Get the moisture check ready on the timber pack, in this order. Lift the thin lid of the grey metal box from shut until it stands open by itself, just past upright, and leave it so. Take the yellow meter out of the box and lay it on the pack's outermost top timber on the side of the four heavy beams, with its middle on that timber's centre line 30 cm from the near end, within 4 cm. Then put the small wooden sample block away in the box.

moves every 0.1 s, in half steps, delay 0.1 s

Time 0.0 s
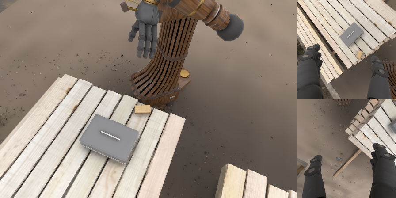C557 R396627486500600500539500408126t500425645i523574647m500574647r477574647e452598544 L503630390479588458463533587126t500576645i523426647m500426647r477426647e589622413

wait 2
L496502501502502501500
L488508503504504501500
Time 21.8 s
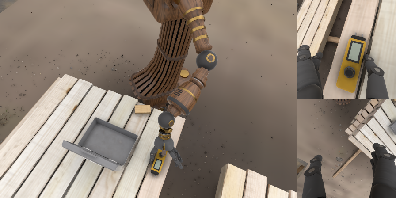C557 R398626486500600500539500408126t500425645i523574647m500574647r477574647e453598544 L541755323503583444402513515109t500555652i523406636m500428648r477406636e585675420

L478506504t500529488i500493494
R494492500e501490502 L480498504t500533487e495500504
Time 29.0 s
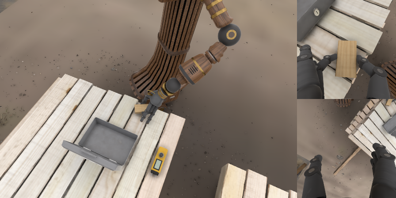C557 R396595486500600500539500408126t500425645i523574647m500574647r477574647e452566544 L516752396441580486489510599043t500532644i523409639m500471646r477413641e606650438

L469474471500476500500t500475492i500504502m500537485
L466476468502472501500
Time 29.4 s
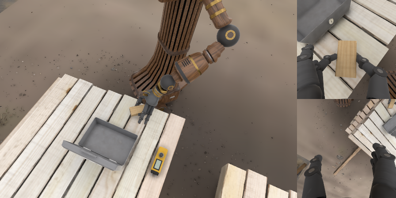C557 R396595486500600500539500408126t500425645i523574647m500574647r477574647e452566544 L509746389445580475470509595044t500532644i523414641m500471646r477416643e604649435

L457472458500462500500i500505502
L456472456500462500500i500504502
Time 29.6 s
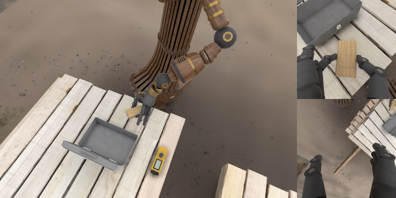C557 R396595486500600500539500408126t500425645i523574647m500574647r477574647e452566544 L504743385449580468457509590044t500532644i523417643m500471646r477416643e601651435

L454476455500464500500
L450478448500464500500i500503501
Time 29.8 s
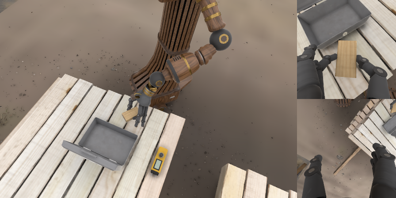C557 R396595486500600500539500408126t500425645i523574647m500574647r477574647e452566544 L500740380454580461445509583044t500532644i523419644m500471646r477416643e598655435

L444482443498464501500
L439488439498464501500
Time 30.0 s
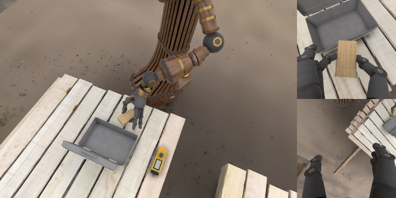C557 R396595486500600500539500408126t500425645i523574647m500574647r477574647e452566544 L494738374460580455434509575044t500532644i523421645m500471646r477416643e591661436

L436492435500466500500
L433494432500468500500
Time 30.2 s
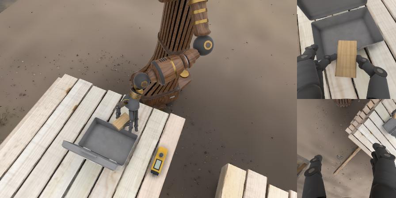C557 R396595486500600500539500408126t500425645i523574647m500574647r477574647e452566544 L487737367466579450425509565044t500532644i523422645m500471646r477416643e581668438

L430496431500470500500
L430498431498470499500
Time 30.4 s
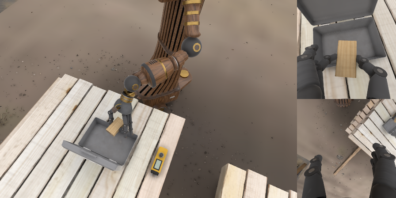C557 R396595486500600500539500408126t500425645i523574647m500574647r477574647e452566544 L480737359472580446418509556044t500532644i523422645m500471646r477416643e568672439

L436508437498472499500
L451528452500478500500
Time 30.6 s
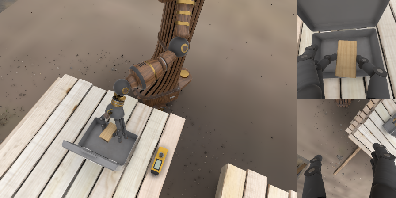C557 R396595486500600500539500408126t500425645i523574647m500574647r477574647e452566544 L473737351479580443412510547044t500532644i523422645m500471646r477416643e553674439

L470546467500486500500
L487558483
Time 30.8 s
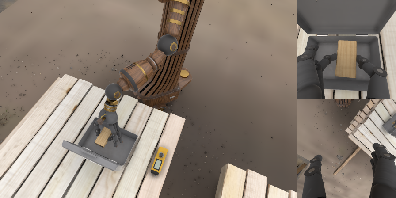C557 R396595486500600500539500408126t500425645i523574647m500574647r477574647e452566544 L468741346483580442409509540044t500532644i523422645m500471646r477416643e539672438

L498560494
L504548499498500501500
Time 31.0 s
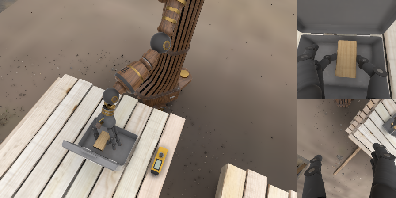C557 R396595486500600500539500408126t500425645i523574647m500574647r477574647e452566544 L466748345484580442408509539044t500532644i523422645m500471646r477416643e530669438

L504532499
L502524501
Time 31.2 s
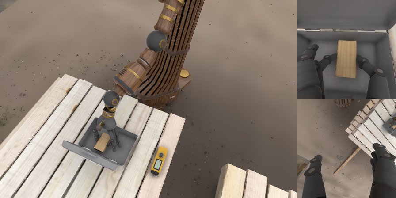C557 R396595486500600500539500408126t500425645i523574647m500574647r477574647e452566544 L467752345484580442408509538044t500532644i523422645m500471646r477416643e525667438

L501518502
hold
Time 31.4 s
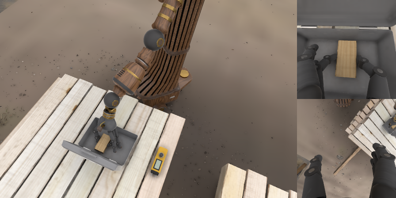C557 R396595486500600500539500408126t500425645i523574647m500574647r477574647e452566544 L467755345484579441408509538044t500532644i523422645m500471646r477416643e522665438

hold
hold
